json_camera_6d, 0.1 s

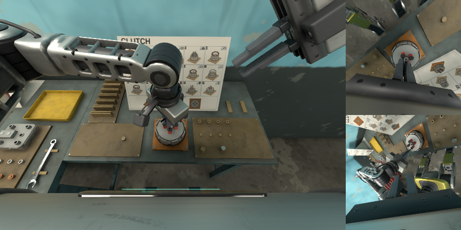R 132 -92 235, -69 48 55, 71 58 39, 16. L -14 22 406, 1 53 85, -66 -64 40, 5. Base. Head 0 57. Camera 490, 0 -54 -84
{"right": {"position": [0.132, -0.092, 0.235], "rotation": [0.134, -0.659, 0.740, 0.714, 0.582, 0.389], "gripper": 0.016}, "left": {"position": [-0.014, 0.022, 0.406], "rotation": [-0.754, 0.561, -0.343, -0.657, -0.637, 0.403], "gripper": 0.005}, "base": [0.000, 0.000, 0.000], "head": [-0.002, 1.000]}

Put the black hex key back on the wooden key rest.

{"right": {"position": [0.131, -0.093, 0.236], "rotation": [0.133, -0.659, 0.740, 0.714, 0.582, 0.389], "gripper": 0.016}, "left": {"position": [-0.014, 0.024, 0.407], "rotation": [-0.772, 0.541, -0.333, -0.635, -0.649, 0.419], "gripper": 0.000}, "base": [0.000, 0.000, 0.000], "head": [0.000, 0.998]}
